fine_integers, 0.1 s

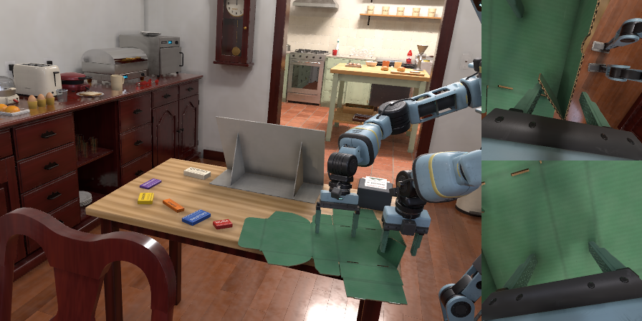R 559 4 16, 2 21 -98, 99 -10 0, 99. L 414 145 46, -1 -14 -99, -99 10 0, 71. Base. Camera 846 1183 619, 1 -95 -32, -100 -3 5
55881,396,1645,-22216,-20005,-2364,9924,41431,14471,4581,20378,-22543,1409,7142,0,0,0

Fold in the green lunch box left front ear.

55690,327,450,-22146,-20003,-2261,9924,42097,13426,4580,20332,-22481,1352,3142,-9,-11,0
